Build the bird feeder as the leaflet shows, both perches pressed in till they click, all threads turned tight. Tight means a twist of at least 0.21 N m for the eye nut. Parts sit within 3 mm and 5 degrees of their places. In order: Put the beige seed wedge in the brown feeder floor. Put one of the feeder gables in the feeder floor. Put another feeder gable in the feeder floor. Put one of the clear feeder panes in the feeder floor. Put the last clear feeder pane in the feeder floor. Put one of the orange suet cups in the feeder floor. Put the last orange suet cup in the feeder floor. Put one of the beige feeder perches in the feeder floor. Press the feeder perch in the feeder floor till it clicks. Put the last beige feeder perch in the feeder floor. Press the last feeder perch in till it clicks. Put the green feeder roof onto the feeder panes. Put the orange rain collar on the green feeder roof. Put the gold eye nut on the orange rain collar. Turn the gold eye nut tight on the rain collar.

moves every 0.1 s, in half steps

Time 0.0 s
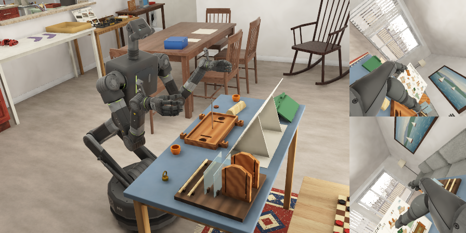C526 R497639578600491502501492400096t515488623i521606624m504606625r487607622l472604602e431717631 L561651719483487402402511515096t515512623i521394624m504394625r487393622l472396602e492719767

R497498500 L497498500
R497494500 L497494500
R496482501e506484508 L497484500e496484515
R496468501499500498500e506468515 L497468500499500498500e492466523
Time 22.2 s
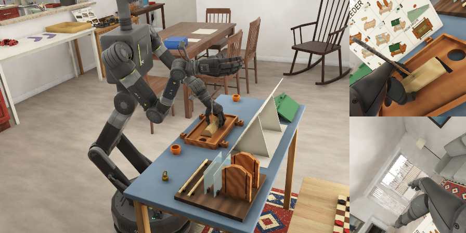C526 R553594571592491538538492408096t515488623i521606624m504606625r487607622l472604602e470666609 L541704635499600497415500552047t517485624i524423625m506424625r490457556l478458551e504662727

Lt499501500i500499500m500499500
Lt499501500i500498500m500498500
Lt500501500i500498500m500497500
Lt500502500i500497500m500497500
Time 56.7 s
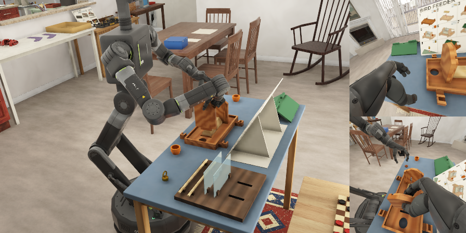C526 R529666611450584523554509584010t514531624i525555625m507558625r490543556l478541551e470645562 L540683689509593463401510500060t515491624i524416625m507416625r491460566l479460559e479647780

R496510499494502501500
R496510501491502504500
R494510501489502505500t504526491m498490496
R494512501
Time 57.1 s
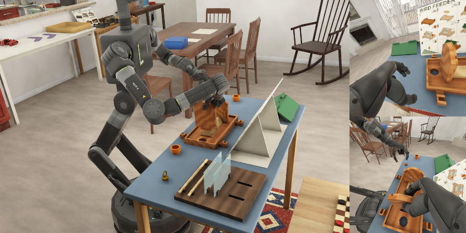C526 R529666611449584520554513583010t514531624i525554625m507558625r490543556l478541551e470644562 L540683689509593463401510500060t515491624i524416625m507416625r491460566l479460559e479647780

R494516499494502501500
R495522497
R495524497
R497522497m500493497
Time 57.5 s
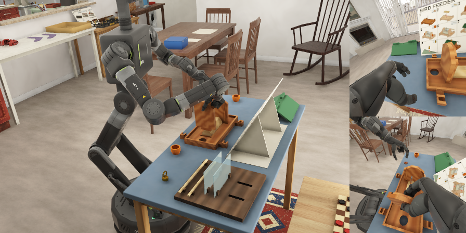C526 R528668611449584519555515582011t516529625i525554625m505556625r490543556l478541551e470645562 L540683689509593463401510500060t515491624i524416625m507416625r491460566l479460559e479647780

R497520497
R496522499
R496524499
R500498498500500500500t501529489i497489495m500491495
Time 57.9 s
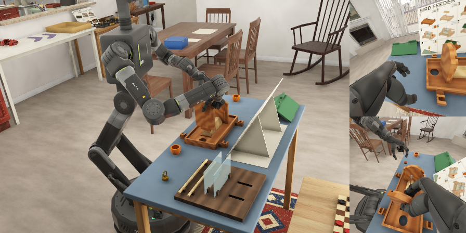C526 R529669611450585519555514582011t517529625i525554625m505555624r490544555l478542551e470645562 L540683689509592463401510500060t515491624i524416625m507416625r491460566l479460559e479647780

hold
hold
hold
hold
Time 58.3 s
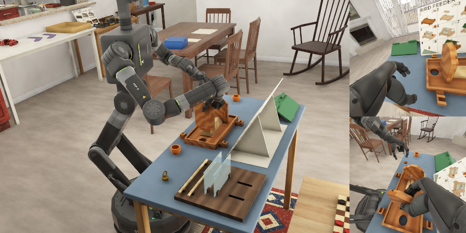C526 R529669611450584519555515582011t518529625i525555625m506555624r490544555l478542551e470645562 L540683689509593463400510500060t515491624i524416625m507416625r491460566l479460559e479647780

hold
R498488500
R499482502500500502500
R499484502
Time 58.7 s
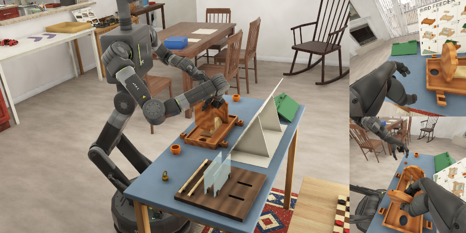C526 R529667611449584519555515582011t518529625i525555625m506555624r490544555l478542551e470645562 L540683689509593463400510500060t515491624i524416625m507416625r491460566l479460559e479647780

hold
hold
R498498500500494500500
R496498501500488502500
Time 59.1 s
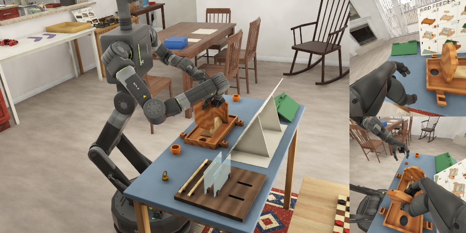C526 R528667612449584518554515583011t518529625i525555625m506555624r490544555l478542551e471644562 L540683689509593463400510500060t515491624i524416625m507416625r491460566l479460559e479647780

R496498501500484502500
R498498500502486501500
R498498500500490500500
R498498500500496500500
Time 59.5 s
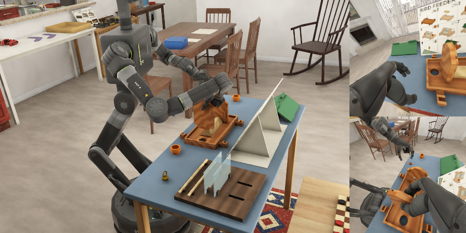C526 R528667612446583514546515588011t518529625i525555625m506555624r490544555l478542551e473644564 L540683689509593463400510500060t515491624i524416625m507416625r491460566l479460559e479647780

hold
hold
R500500498500498500500
R500502500500494498500
R500502500499492496500
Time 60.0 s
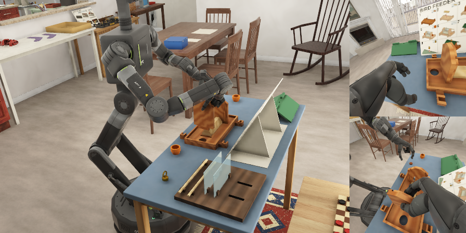C526 R528667612446583513544515588011t518529625i525555625m506555624r490544555l478542551e474643564 L540683689509593463400510500060t515491624i524416625m507416625r491460566l479460559e479647780

R498502500499490496500
R498502500497490497500
R500502500497490497500e505490497
R500504500
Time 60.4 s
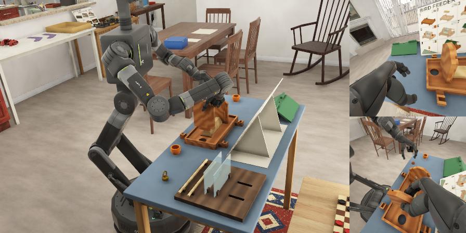C526 R528668612448585508539515591011t518529625i525555625m506555624r490544555l478542551e475643565 L540683689509593463400510500060t515491624i524416625m507416625r491460566l479460559e479647780

R500506498500496498500e500488490
R498508499e498492492
R498506499e499496494
R498508499e498502499
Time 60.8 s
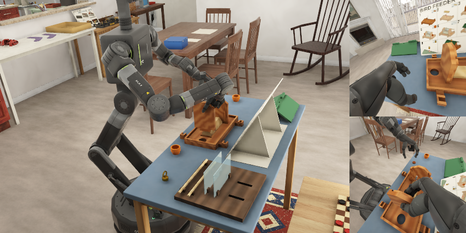C526 R528669612448585507537515592011t518529625i525555625m506555624r490544555l478542551e475641563 L540683689509593463400510500060t515491624i524416625m507416625r491460566l479460559e479647780

R498508500
R500508500
R500508500
R500508498
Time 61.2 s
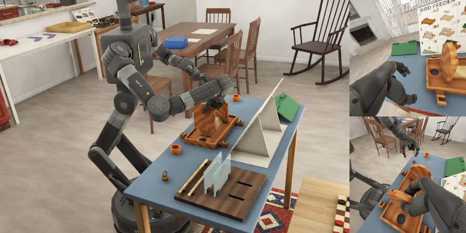C526 R528671612448585507537515592011t518529625i525555625m506555624r490544555l478542551e474642563 L540683689509593463400510500060t515491624i524416625m507416625r491460566l479460559e479647780

R498508500
R498510500
R498510500
R500510500
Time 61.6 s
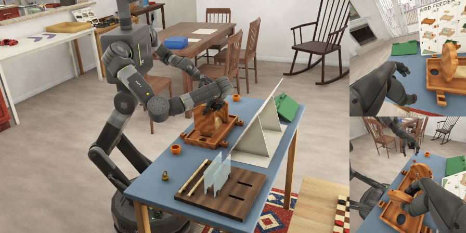C526 R528674612448585507537515592011t518529625i525555625m506555624r490544555l478542551e474642564 L540683689509593463400510500060t515491624i524416625m507416625r491460566l479460559e479647780

R500510500
R500508500
R498508500
R498508500
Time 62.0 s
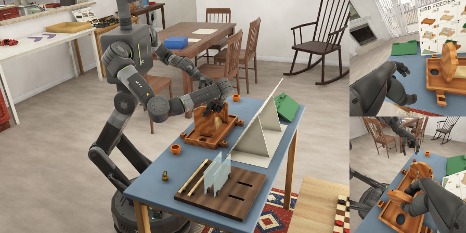C526 R528676612448585507537515592011t518529625i525555625m506555624r490544555l478542551e474643564 L540683689509593463400510500060t515491624i524416625m507416625r491460566l479460559e479647780

R498508499
R500508498
R500508498
R498510500
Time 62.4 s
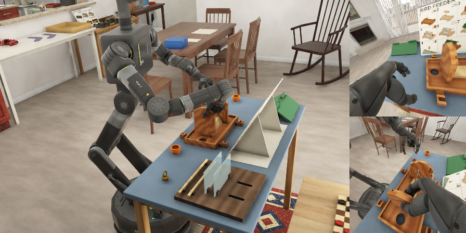C526 R529677612448585507537515592011t518529625i525555625m506555624r490544555l478542551e474643564 L540683689509593463401510500060t515491624i524416625m507416625r491460566l479460559e479647780

R500498500
R498498499
hold
hold
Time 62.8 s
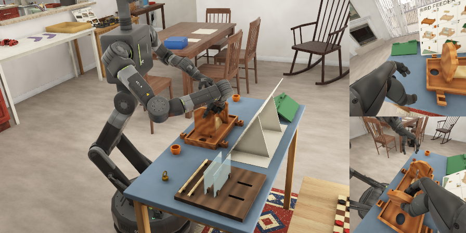C526 R529677612448585507537515592011t518529625i525555625m506555624r490543556l478542551e474643564 L540683689509593463400510500060t515491624i524416625m507416625r491460566l479460559e479647780

R498498500
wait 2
R496494501
R496488501
R496484501
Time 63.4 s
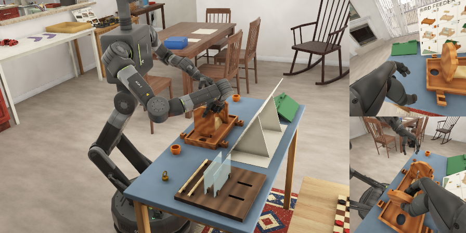C526 R528676612448585507537515592011t518529625i525555625m506555624r490543556l478542551e474643564 L540683689509593463400510500060t515491624i524416625m507416625r491460566l479460559e479647780

R498484500
R498488500
Rt502528490i496487495m499492496
hold
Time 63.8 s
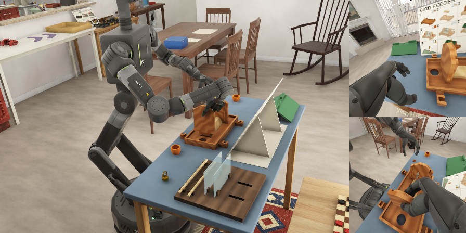C526 R528674612448585507537515592011t518530625i524556625m506555624r490543556l478542551e474643564 L540683689509593463400510500060t515491624i524416625m507416625r491460566l479460559e479647780

hold
R501496498501498498500
R503494495501498494500
hold
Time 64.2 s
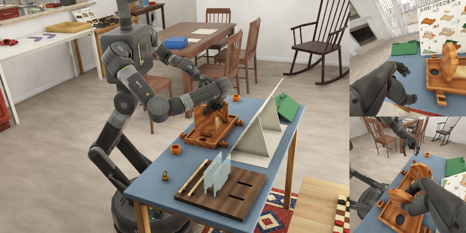C526 R528674612450586507537514592010t518530625i524556626m505555624r490543556l478542551e474643564 L540683689509593463400510500060t515491624i524416625m507416625r491460566l479460559e479647780

hold
hold
Rt500527490i497485494
R500498498504496499500
R499500496507494496500
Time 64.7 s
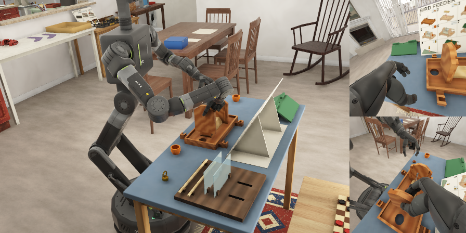C526 R529674611451587507535512593010t518530625i524556626m505555624r490543556l478542551e474643564 L540683689509593463400510500060t515491624i524416625m507416625r491460566l479460559e479647780

R499500496
hold
R500500500
hold
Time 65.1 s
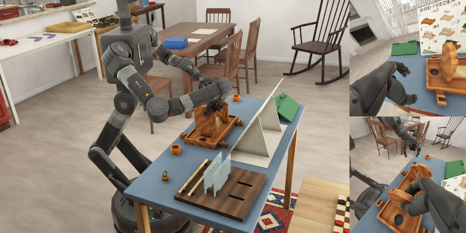C526 R529675611452587508535510593010t518530625i524556626m505555624r490543556l478542551e473643564 L540683689509593463400510500060t515491624i524416625m507416625r491460566l479460559e479647780

R500504500
R500506500
R498508500
R498508500
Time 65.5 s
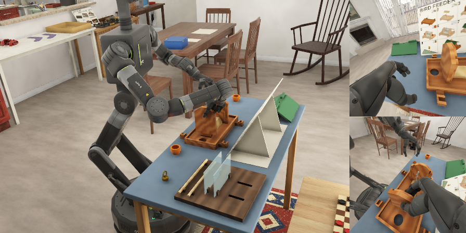C526 R529676611452587508534510593010t518530625i524556626m505555624r490543556l478542551e473643564 L540683689509593463400510500060t515491624i524416625m507416625r491460566l479460559e479647780

R498508499
R500508498
R500508500t499527490
R500510500
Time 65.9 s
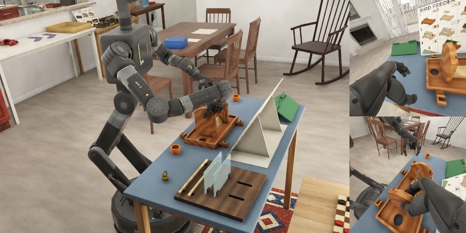C526 R529677611452587508535510593010t518530625i524556626m505555624r490543555l478542551e473644564 L540683689509593463401510500060t515491624i524416625m507416625r491460566l479460559e479647780

R498514499
R500498498
hold
hold
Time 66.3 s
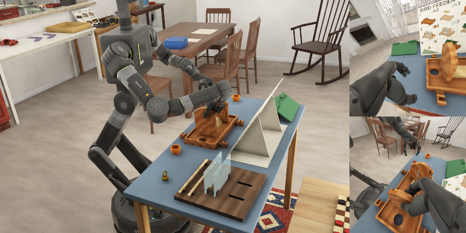C526 R529677611452587508535511593010t518530625i524556626m505555624r490543555l478542551e473644564 L540683689509593463400510500060t515491624i524416625m507416625r491460566l479460559e479647780

hold
hold
hold
R496488499502498500500
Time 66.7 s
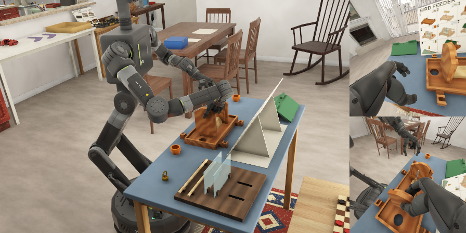C526 R529677611452587508535510593010t518530625i524556626m505555624r490543555l478542551e473644564 L540683689509593463400510500060t515491624i524416625m507416625r491460566l479460559e479647780

R496480499t498527490m500493497
R498482499
R498490499
hold
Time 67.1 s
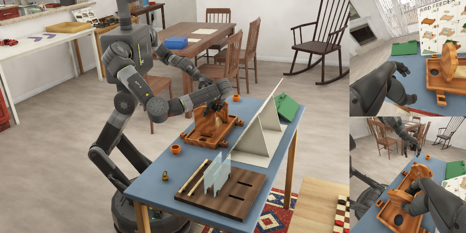C526 R529675611452587508534510594010t517530625i524556626m505555625r490544556l478542551e473643564 L540683689509593463400510500060t515491624i524416625m507416625r491460566l479460559e479647780

hold
hold
R500496500498504500500
R500496502496506499500
R500496502
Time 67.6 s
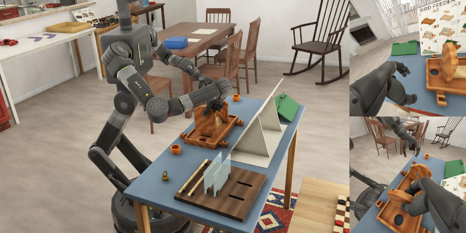C526 R529674612452588508536511593011t517530625i524556626m505555625r490544556l478542551e473643564 L540683689509593463400510500060t515491624i524416625m507416625r491460566l479460559e479647780

hold
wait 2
R498498499500502498500
hold
R498500499500502498500
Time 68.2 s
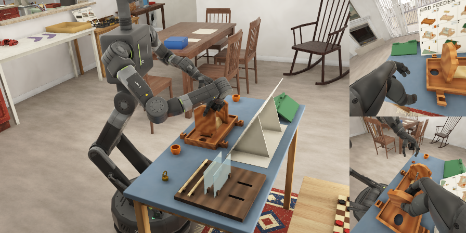C526 R529674611453588508537511592011t517530625i524556626m505555625r490544556l478542551e472643563 L540683689509593463400510500060t515491624i524416625m507416625r491460566l479460559e479647780

hold
R500500500
R500502502
R500506502
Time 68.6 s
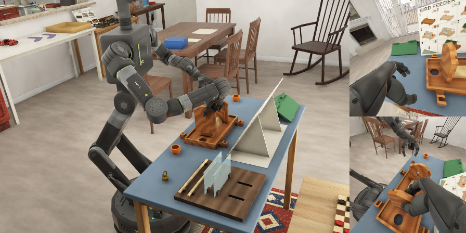C526 R529675612454588508538511592011t517530625i524556626m505555625r490544556l478542551e472644563 L540683689509593463400510500060t515491624i524416625m507416625r491460566l479460559e479647780

R498508500
R498510499
R498510499
R500508500
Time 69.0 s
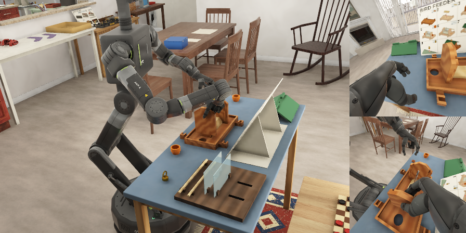C526 R529677612453588508537511592011t517530625i524556626m505555625r490544556l478542551e472644563 L540683689509593463400510500060t515491624i524416625m507416625r491460566l479460559e479647780

R500508500
R500508500
R498508499
hold
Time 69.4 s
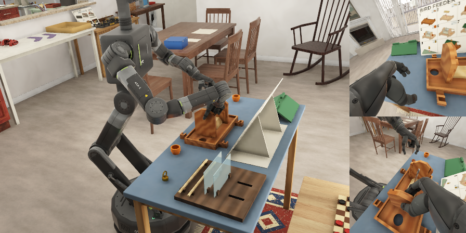C526 R529679612453588508537511592011t517530625i524556626m505555625r490544556l478542551e472645564 L540683689509593463400510500060t515491624i524416625m507416625r491460566l479460559e479647780

hold
R500496500
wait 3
Rt499513496i498492497m500496498
Rt501500500i500499500m500499500
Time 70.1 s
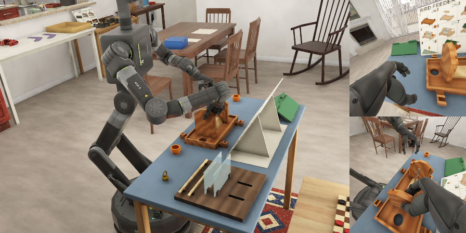C526 R529679612453588508537511592011t517529625i524556626m505555625r490543556l478542551e472645564 L540683689509593463400510500060t515491624i524416625m507416625r491460566l479460559e479647780

Rt500499500i500501500m500501500
Rt500499500i500502500m500502500
Rt500499500i500503500m500503500
Rt500498500i500503500m500503500
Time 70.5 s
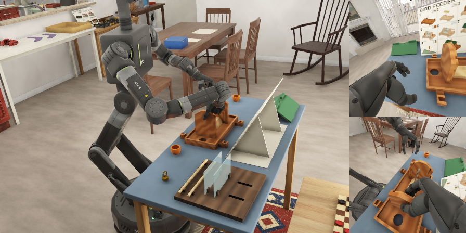C526 R529679612453588508537511592016t517527625i524559626m505558625r490543556l478541551e472645564 L540683689509593463400510500060t515491624i524416625m507416625r491460566l479460559e479647780

Rt499495499i500509499m500508500r500500503l500500502
Rt498497499r500499504l500499503
Rt498500500i500505500r500498507l501498506
Rt499503500m501503500r500499504l500499503
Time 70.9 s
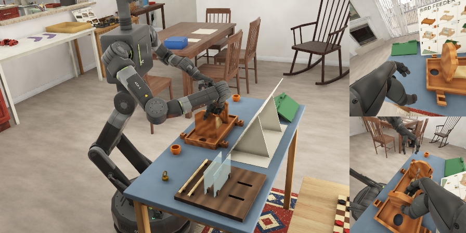C526 R529679612453588508537511592027t516524624i524566625m506565625r490542560l478540554e472645564 L540683689509593463400510500060t515491624i524416625m507416625r491460566l479460559e479647780

hold
R501488498r500500502l500500502
R506472499
R513454485500508500500r500500502
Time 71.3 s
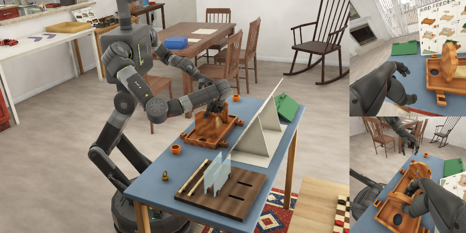C526 R530676611454588508538511592025t516526624i524566626m506567625r490541564l478540558e472644564 L540683689509593463400510500060t515491624i524416625m507416625r491460566l479460559e479647780

R518444463500520498500t499501500r500500502l501500502
R520450436500532498500t499502500i500499500r500499502l501499502
R517466416500538498500t500508498i499496499m500497499r500499500l501500501
R510484405500540498500t500502500i500498500m500499501r500499501
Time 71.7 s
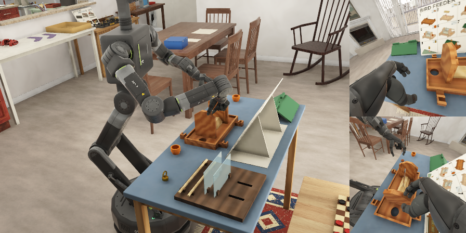C526 R534668599457589517557511582019t515531624i523564625m506565624r490541565l479539559e470640558 L540683689509593463400510500060t515491624i524416625m507416625r491460566l479460559e479647780

R504492404501542496500t501505499i500497499m500498500r500499500
R501496407501542496500t501512496i499494498m500495498r500500498l500500498
R498498412500542498500t500498500i500501500m500499500r500500501l500500501
R497500417500542498500r500500501
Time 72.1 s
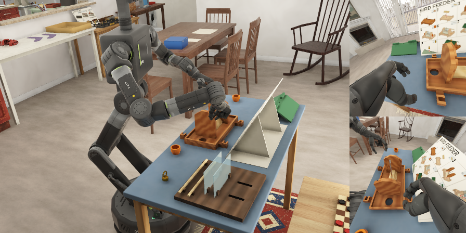C526 R534667581466589529578510562012t516535622i523562624m507563624r490540565l479539559e459639550 L540683689509593463400510500060t515491624i524416625m507416625r491460566l479460559e479647780

R495500419499542496500l500500501
R493502419499542496500
R493500419499542496500t500499501
R493500419500542498500
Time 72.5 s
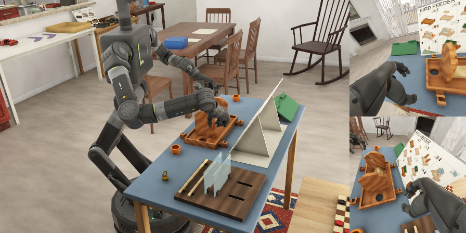C526 R533668566478590537592508538020t515529624i524564625m507564625r490540566l479539559e449638545 L540683689509593463401510500060t515491624i524416625m507416625r491460566l479460559e479647780

R493500419500542498500
R494502421499542496500e450484479
R494502421499542496500
R494500421499542496500
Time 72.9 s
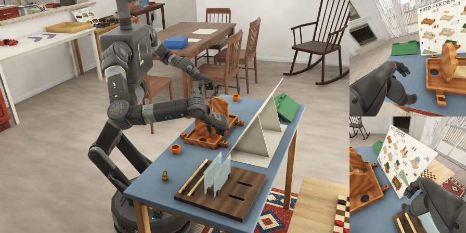C526 R532668550491591541599506510020t515529625i524564625m507564625r490540566l479539559e439635541 L540683689509593463401510500060t515491624i524416625m507416625r491460566l479460559e479647780

R495500417500544498500
R495502417500542498500
R496502415498542499500
R498502412497542497500
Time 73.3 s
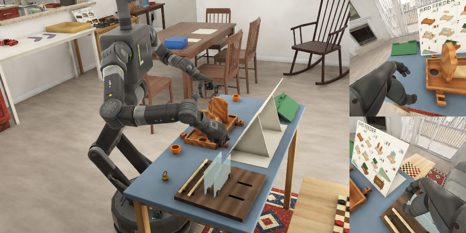C526 R532669533504591542598504481020t515529625i524564625m507564625r490540566l479539559e433633539 L540683689509593463401510500060t515491624i524416625m507416625r491460566l479460559e479647780

R498502406499544496500
R500504403499542496500
R501508401500540498500
R503510417500534498500
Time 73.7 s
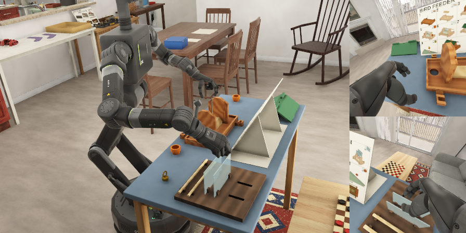C526 R532670514517591539589502455020t515529625i524564625m507564625r490540566l479539559e431631538 L540683689509593463401510500060t515491624i524416625m507416625r491460566l479460559e479647780

R505516441498524499500
R505514470498512499500
hold
R502500500
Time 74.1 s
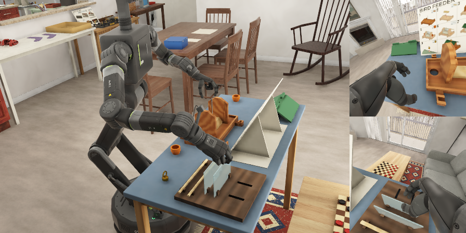C526 R533672508521590537585501448020t515529625i524564625m507564625r490540566l479539559e433632539 L540683689509593463401510500060t515491624i524416625m507416625r491460566l479460559e479647780

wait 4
R501498504
hold
hold
hold
R501510506500502500500
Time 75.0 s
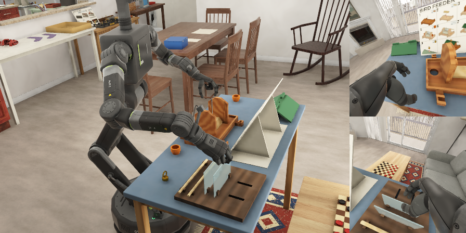C526 R533672508521591537585501448020t515529625i524564625m507564625r490540566l479539559e433632539 L540683689509593463401510500060t515491624i524416625m507416625r491460566l479460559e479647780

R502524508498502499500
R503538512
R505540511t500504500i500498500m500497500
R505536511t500506500i500496500m500495500
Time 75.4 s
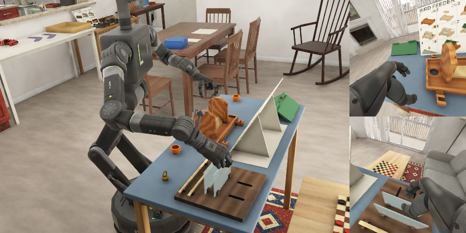C526 R533679510522591536585500447019t515530625i524564625m507564625r490540566l479539559e433635540 L540683689509593463401510500060t515491624i524416625m507416625r491460566l479460559e479647780

R504526507i500496500m500495500
R501512504t500505500i500496500m500495500
Rt500505500i500496500m500495500
R500498502t500505500i500496500m500495500
